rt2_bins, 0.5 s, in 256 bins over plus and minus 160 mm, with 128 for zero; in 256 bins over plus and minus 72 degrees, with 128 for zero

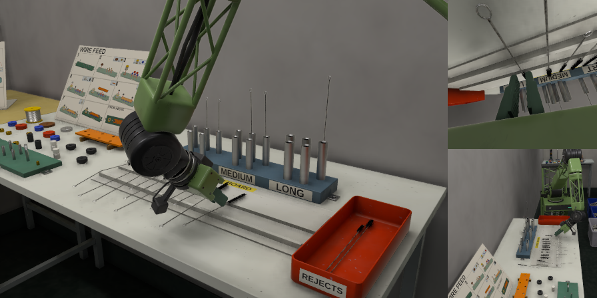R 784 -84 810, -19 -68 -71, 96 -26 0, 14. Base. Camera 401 610 1206, 45 -83 -33, -88 -47 -1

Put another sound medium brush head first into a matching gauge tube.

0 129 128 114 128 128 127 255 128 128 128
